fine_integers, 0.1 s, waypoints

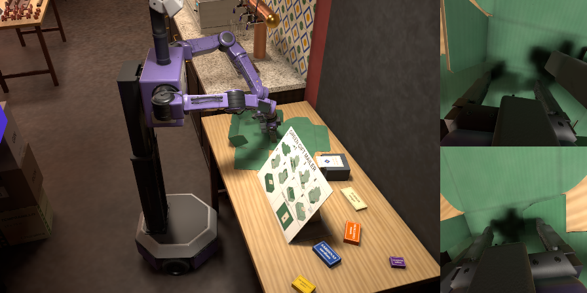R 582 61 38, 24 22 -95, -14 -96 -26, 94. L 538 166 17, 14 -2 -99, -14 -99 0, 93. Base. Camera 301 -1591 1279, -1 78 -62, 100 -1 -3
58226,6141,3806,-28694,2473,-3303,9400,53756,16618,1654,31172,-2129,2238,9345,0,0,0

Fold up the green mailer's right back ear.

58338,5465,3869,-28704,2480,-3281,9400,53785,16583,460,31049,-2141,2373,9363,-2,0,-2
